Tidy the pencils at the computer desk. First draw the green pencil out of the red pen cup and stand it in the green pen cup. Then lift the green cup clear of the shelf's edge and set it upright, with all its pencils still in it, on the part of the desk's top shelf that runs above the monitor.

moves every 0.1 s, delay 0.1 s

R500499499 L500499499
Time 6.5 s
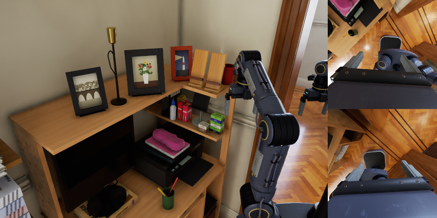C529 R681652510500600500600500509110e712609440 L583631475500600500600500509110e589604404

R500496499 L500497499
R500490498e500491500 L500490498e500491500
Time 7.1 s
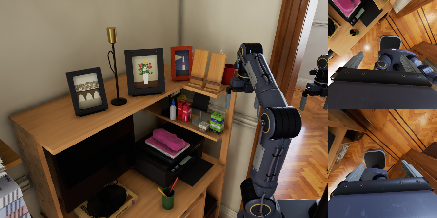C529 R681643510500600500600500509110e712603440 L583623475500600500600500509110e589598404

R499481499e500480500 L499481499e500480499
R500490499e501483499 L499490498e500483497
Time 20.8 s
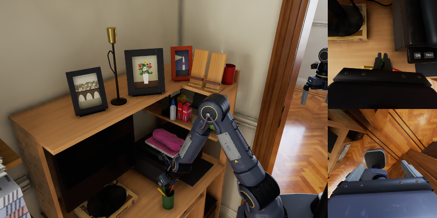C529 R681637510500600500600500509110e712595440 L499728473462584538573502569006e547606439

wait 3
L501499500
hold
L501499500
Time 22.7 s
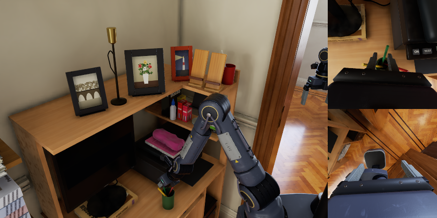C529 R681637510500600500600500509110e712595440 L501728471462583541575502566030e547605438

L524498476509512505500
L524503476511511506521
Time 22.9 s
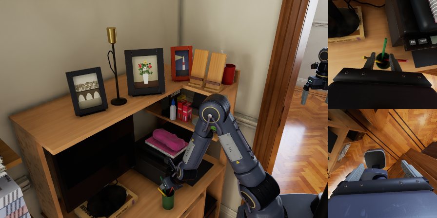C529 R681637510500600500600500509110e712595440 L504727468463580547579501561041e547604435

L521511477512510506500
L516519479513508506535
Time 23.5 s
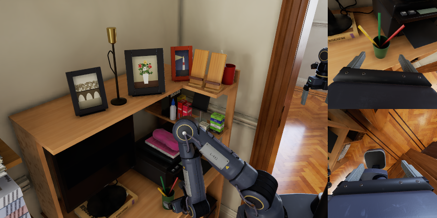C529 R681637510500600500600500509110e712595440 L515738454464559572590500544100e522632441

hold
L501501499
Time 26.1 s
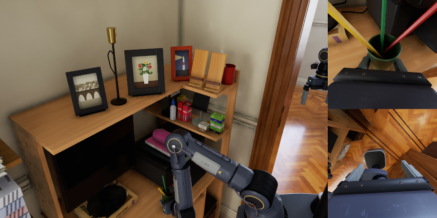C529 R681637510500600500600500509110e712594440 L506754470468553578593500538061e518648449

L500465499501497501500
L500461499501497500500
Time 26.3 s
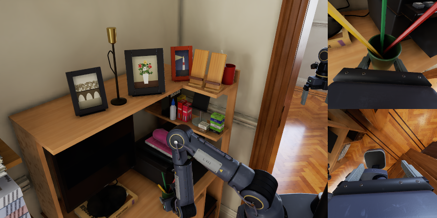C529 R681637510500600500600500509110e712594440 L506747470466553577592500540061e520641448

L498458497500496500500
L493454494500493500500
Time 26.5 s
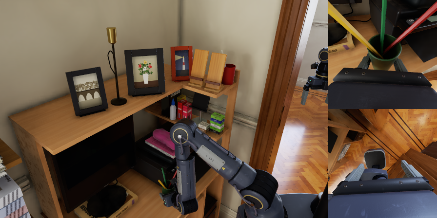C529 R681637510500600500600500509110e712594440 L506739470464553577591500542061e524633446

L487451491500490500500
L481448487500488500500
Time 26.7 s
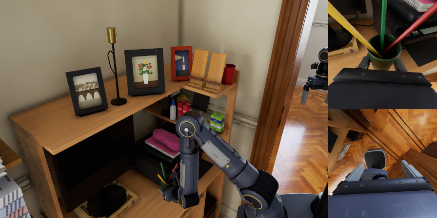C529 R681637510500600500600500509110e712594440 L505730469461553575589500546061e529622442

L479450484501487500500
L478452482501488500500
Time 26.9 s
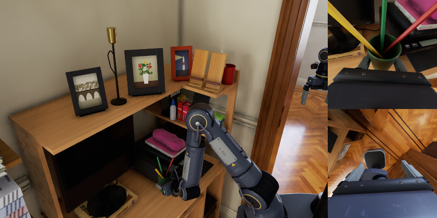C529 R681637510500600500600500509110e712594440 L502721468456553572585500552061e537610434

L477452480500488500500
L477452479500488501500
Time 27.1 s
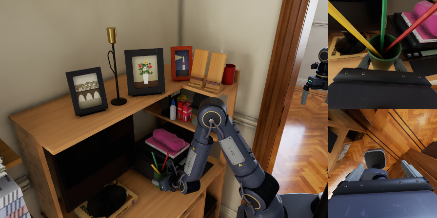C529 R681637510500600500600500509110e712594440 L496709463448553567579500562061e546602424

L479452478500488501500
L481452478500488500500
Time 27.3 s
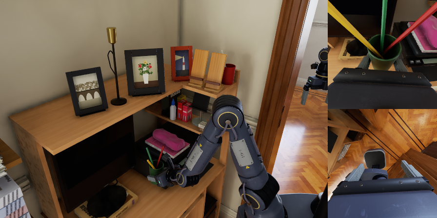C529 R681637510500600500600500509110e712594440 L491698459442553562573500569061e555596414

L482451477500486500500
L483451476500484500500
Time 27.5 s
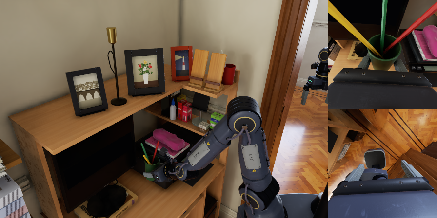C529 R681637510500600500600500509110e712594440 L487688454437553556567500575061e564593403

L486454477500483500500
L487457480500483500500
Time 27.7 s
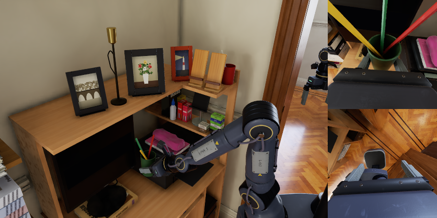C529 R681637510500600500600500509110e712594440 L483678449430553549557500582061e573592394

L489461483500483501500
L489460483500485501500
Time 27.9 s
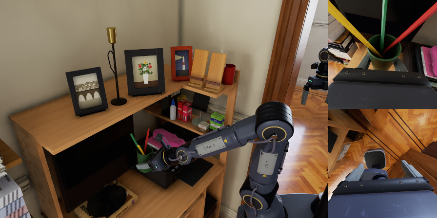C529 R681637509500600500600500509110e712594440 L480669445425553539547500589061e580591394

L488455482500486500500e527497521
L486451483500490500500
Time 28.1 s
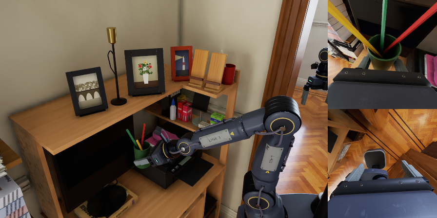C529 R681637510500600500600500509110e712594440 L478663442421553532538500593061e587589399

L484449484500494500500
L483450485500499500500
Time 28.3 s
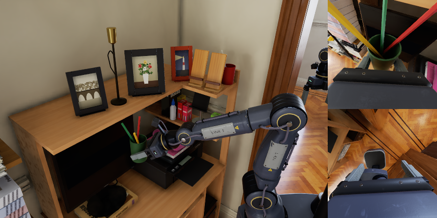C529 R681637510500600500600500509110e712594440 L476653439419553524529500596061e592589402

L482450486500501500500
L480451488500502501500
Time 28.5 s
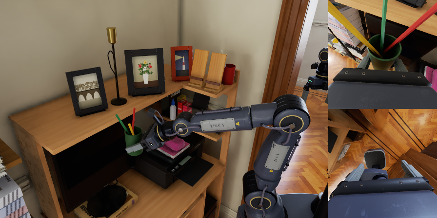C529 R681637510500600500600500509110e712594440 L471639435418553522527500596061e592590399

L477452488500503501500
L473453488
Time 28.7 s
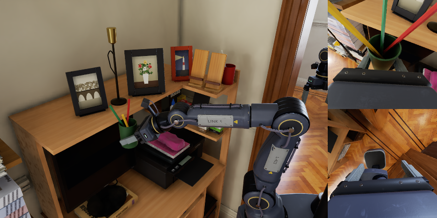C529 R681637510500600500600500509110e712594440 L467629433419553524528500596061e589590397

L468456489500502500500
L462465491
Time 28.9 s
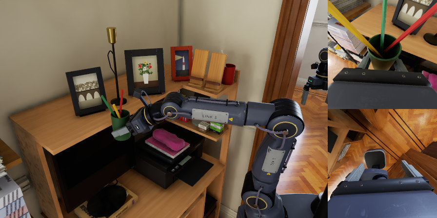C529 R681637510500600500600500509110e712594440 L463621431419553525530500595061e584590396

L455474491500498501500
L451484494500494501500
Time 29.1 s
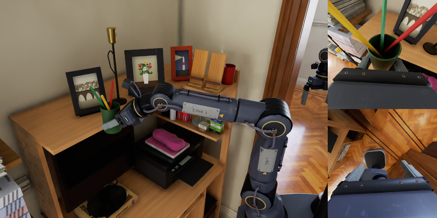C529 R681637510500600500600500509110e712594440 L456613429420554526531500595061e577591398

L451493497500492501500
L458498499501492502500
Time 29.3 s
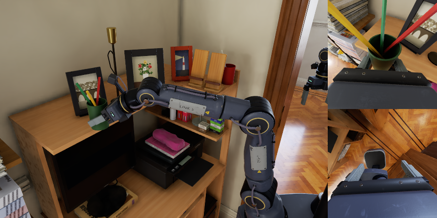C529 R681637510500600500600500509110e712594440 L443608427419554523528500596061e567592404

L469500500501494502500
L484498499
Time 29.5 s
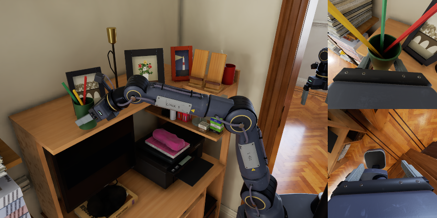C529 R681637510500600500600500509110e712594440 L433608427418554519522500597061e558595410

L495498499
hold
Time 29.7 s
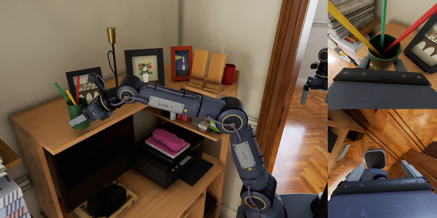C529 R681637510500600500600500509110e712594440 L429608428417553517520500598061e554597412

hold
hold
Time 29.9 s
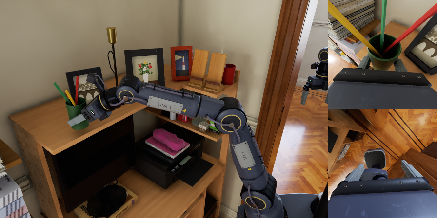C529 R681637510500600500600500509110e712594440 L428608428417553517520500598061e553597412

hold
L501498498500499500500
L502498498
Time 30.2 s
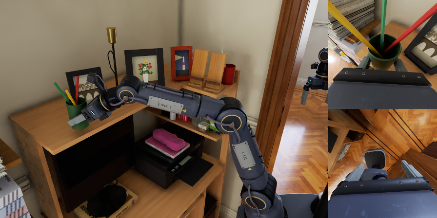C529 R681637510500600500600500509110e712594440 L429608428417553517520500598061e553597412

L502498498500500500500
hold
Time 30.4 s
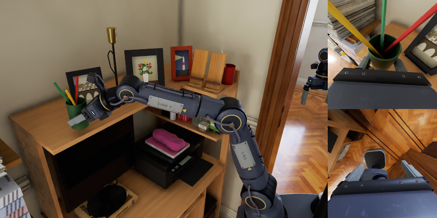C529 R681637510500600500600500509110e712594440 L428608427417553516519500598061e553597412

hold
L500499499
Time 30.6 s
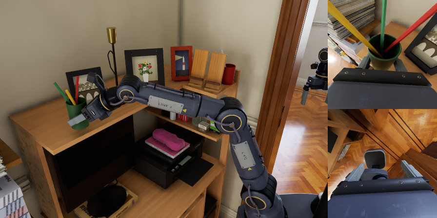C529 R681637510500600500600500509110e712594440 L429608427417553516519500598061e553597412

L494500501
L487502503
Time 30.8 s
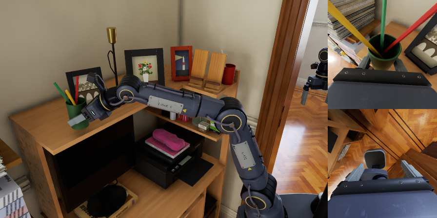C529 R681637510500600500600500509110e712594440 L429608427417553516519500598061e553597412

L477505505
L471507505
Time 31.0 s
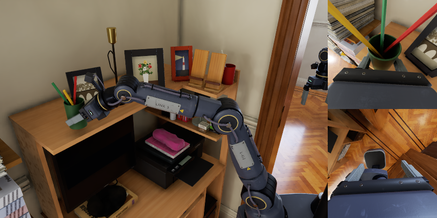C529 R681637510500600500600500509110e712594440 L426608428417553517520500598061e550598414

L473509505
L480509503
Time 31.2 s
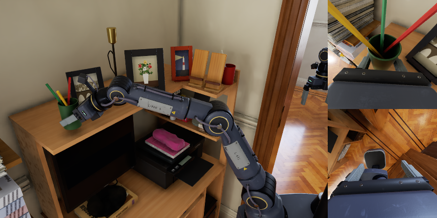C529 R681637510500600500600500509110e712594440 L419610430417553516520500598061e543603417

L491509501
L499509500
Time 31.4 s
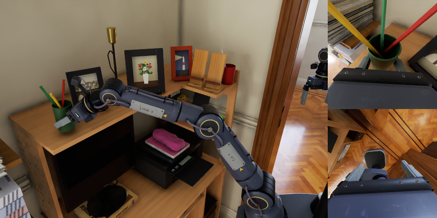C529 R680637510500600500600500509110e712594440 L415612431417553516519500598061e538607418

L502507499
L502506499
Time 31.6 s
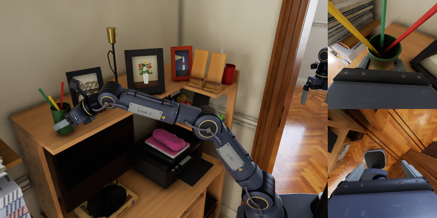C529 R681637510500600500600500509110e712594440 L414615431417553516519500598061e538606418

hold
L501500499
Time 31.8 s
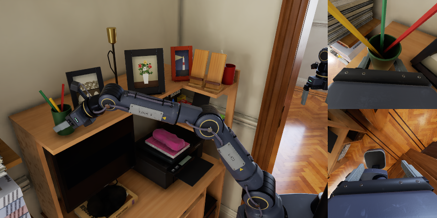C529 R681637510500600500600500509110e712594440 L414617431417553516519500598061e538606418

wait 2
L501500499500500500527
hold
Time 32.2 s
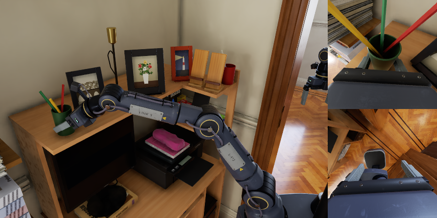C529 R681637510500600500600500509110e712594440 L414617431417553517519500598061e538606418

hold
hold
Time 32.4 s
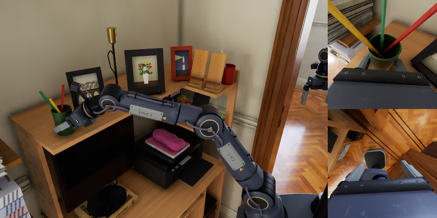C529 R681637510500600500600500509110e712594440 L414617431417553517519500598069e538606418

hold
hold
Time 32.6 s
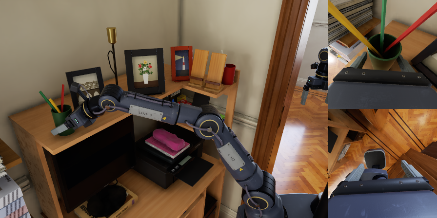C529 R681637510500600500600500509110e712594440 L413617431417553517519500598088e538606418

L507497498
L517495496
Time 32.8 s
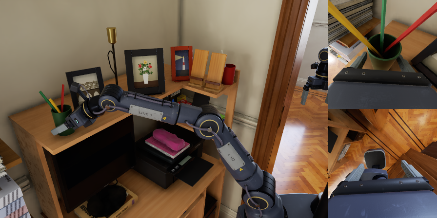C529 R681637510500600500600500509110e712594440 L414617431417553516519500598088e538606418

L530493493
L543491490
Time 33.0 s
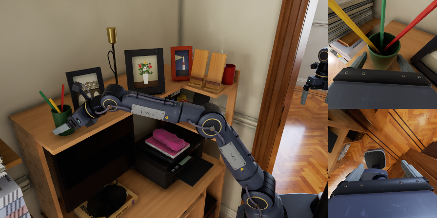C529 R680637510500600500600500509110e712594440 L416617431417553516519500598088e542603417

L551489488
L552489488
